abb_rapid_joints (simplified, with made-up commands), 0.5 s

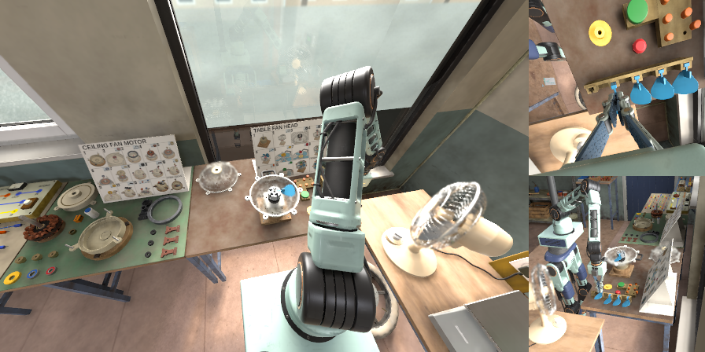R joints 17 53 -34 101 44 40 14, 403 -341 94, 0 -1 -100, 100 1 0, 3. Torso joints 455. Base. Camera -3 121 789, 65 -12 -75, -18 -98 0
MoveAbsJ [17.1,53.0,-33.8,100.6,43.5,39.8,14.4], v10, fine, tool0;
g_MoveTo 2.7;
Set_torso [455.3];
Set_base [0.0,0.0,0.0];

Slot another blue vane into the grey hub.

MoveAbsJ [6.8,41.6,-35.4,108.0,34.7,41.4,11.0], v300, fine, tool0;
g_MoveTo 0.0;
Set_base [-0.2,0.2,0.0];
